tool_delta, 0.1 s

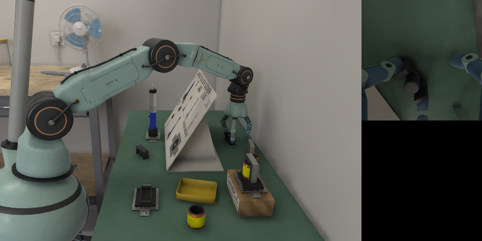R 231 475 1112, -1 100 0, 69 0 -73, 71, tips 0 -38 146, 44 25 147, -36 23 147. Base. Camera 501, 1 35 94, 100 -3 0

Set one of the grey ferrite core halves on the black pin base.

R500500496500500500485t500513497i500500500m510485497 B500500500
